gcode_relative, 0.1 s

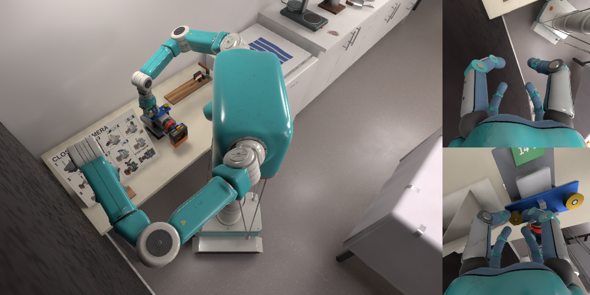R 435 -247 999, -1 0 -100, -94 33 1, 29, tips 0 -21 123, 22 0 123, 0 21 123, -22 0 123. L 442 300 1261, 0 0 -100, -29 -96 0, 53, tips 0 33 123, 33 0 123, 0 -33 123, -33 0 123. Base. Camera 136 676 2064, -4 -56 -83, -100 1 4

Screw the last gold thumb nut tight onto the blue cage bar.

T1 G91 G1 X-0.3 Y0.4 Z-2.4 A0.0 B-0.1 C1.0 S28.7
T2 G91 G1 X0.0 Y0.0 Z0.0 A0.0 B0.0 C0.0 S53.0
